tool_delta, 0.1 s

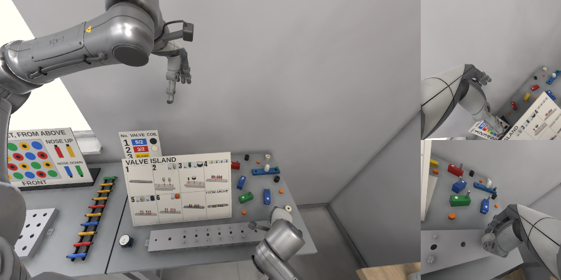R 237 705 257, -1 100 1, 51 0 86, 17, tips 16 33 134, 26 66 135, 7 66 135, -11 47 60. L -87 229 458, 0 100 0, -18 0 -98, 104, tips 9 10 133, 25 -112 135, 6 -113 135, -11 -113 131. Base. Head 11 43. Camera 768, 0 69 73, 100 0 0

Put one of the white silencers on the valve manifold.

R500500501500499500486t499502499i500499499m500499500r500500500 L500500500500500500500 B500500500
